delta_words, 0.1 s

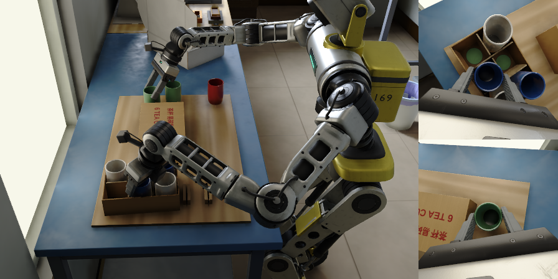R -188 774 1280, -50 83 -24, -43 0 90, 56. L -169 775 822, -32 91 26, 63 0 78, 63. Base. Camera 860, 1 61 79, 100 -1 0

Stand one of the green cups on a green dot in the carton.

R right 0 tipaway 0 close 4 L up 1 tipaway 0 open 8 B500500500
